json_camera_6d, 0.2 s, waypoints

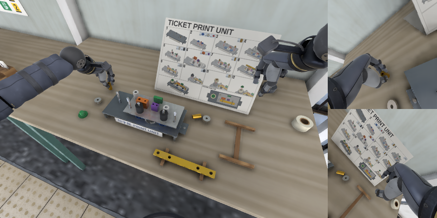R 281 -68 469, 0 63 77, 9 -77 63, 24, tips 15 20 124, 15 74 126, 7 44 74, -10 40 66, -21 39 60. L -249 -114 720, 0 63 78, -25 75 -61, 7, tips 16 -35 124, 25 -56 125, 6 -58 125, -9 -40 61, -21 -39 56. Base. Head 0 50. Camera 1373, -1 -64 -77
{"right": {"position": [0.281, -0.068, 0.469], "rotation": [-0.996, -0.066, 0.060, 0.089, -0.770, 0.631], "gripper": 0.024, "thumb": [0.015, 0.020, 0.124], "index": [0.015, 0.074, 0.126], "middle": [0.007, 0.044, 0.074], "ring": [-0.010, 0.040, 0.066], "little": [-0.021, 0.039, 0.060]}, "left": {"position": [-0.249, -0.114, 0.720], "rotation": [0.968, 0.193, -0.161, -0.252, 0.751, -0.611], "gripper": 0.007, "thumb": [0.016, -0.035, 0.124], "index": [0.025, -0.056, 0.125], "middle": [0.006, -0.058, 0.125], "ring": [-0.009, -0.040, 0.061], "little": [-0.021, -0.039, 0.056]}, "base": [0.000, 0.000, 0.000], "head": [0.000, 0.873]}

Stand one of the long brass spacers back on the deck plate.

{"right": {"position": [0.282, -0.068, 0.468], "rotation": [-0.996, -0.066, 0.060, 0.089, -0.771, 0.631], "gripper": 0.024, "thumb": [0.016, 0.020, 0.124], "index": [0.015, 0.074, 0.126], "middle": [0.007, 0.044, 0.074], "ring": [-0.010, 0.040, 0.066], "little": [-0.021, 0.039, 0.060]}, "left": {"position": [-0.227, -0.135, 0.650], "rotation": [0.968, 0.186, -0.169, -0.251, 0.748, -0.615], "gripper": 0.000, "thumb": [0.017, -0.052, 0.117], "index": [0.022, -0.047, 0.122], "middle": [0.005, -0.048, 0.121], "ring": [-0.009, -0.040, 0.058], "little": [-0.021, -0.039, 0.054]}, "base": [0.000, 0.000, 0.000], "head": [0.008, 0.868]}
